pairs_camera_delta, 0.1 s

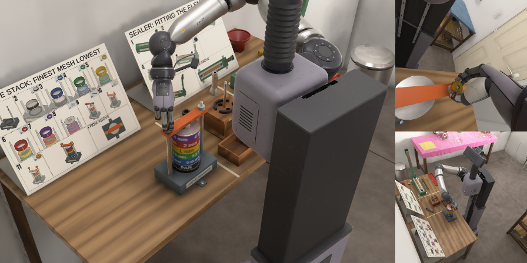R -77 -24 1279, -1 75 66, 1 66 -75, 23, tips 13 21 104, 20 57 105, 6 57 105, -8 36 47. Base. Camera 1054, 1 -76 -65

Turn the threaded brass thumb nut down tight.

position x=-1 y=+1 z=-1 rotation rx=-0.7 ry=+27.6 rz=+23.8 grip=-15 thumb thumb_x=+2 thumb_y=+13 thumb_z=-3 index index_x=-1 index_y=-5 index_z=-1 middle middle_x=-1 middle_y=-8 middle_z=-2 ring ring_x=+0 ring_y=+0 ring_z=+0 | base forward=+0 left=+0 turn_left=+0.0
